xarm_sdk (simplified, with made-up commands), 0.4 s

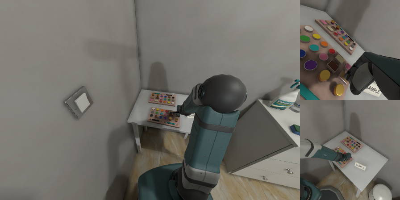R 500 -146 32, 2 -1 -100, 94 -35 2, 0, tips 21 44 80, 18 41 122, 7 43 75. Base. Camera 18 160 688, 73 -11 -68, -15 -99 0
arm.set_servo_cartesian([499.8, -146.0, 32.1, 178.7, -0.1, 69.8])
arm.set_gripper_position(0)
arm.move_thumb(21.3, 43.6, 80.3)
arm.move_index(18.4, 40.9, 122.0)
arm.move_middle(6.6, 43.4, 74.7)
base.move(0.0, 0.0, 0.0)

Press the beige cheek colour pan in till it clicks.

arm.set_servo_cartesian([494.3, -142.7, 16.6, 179.9, 0.0, 70.1])
arm.move_thumb(21.0, 43.9, 80.7)
arm.move_index(16.3, 50.9, 125.1)
arm.move_middle(6.6, 43.5, 74.6)
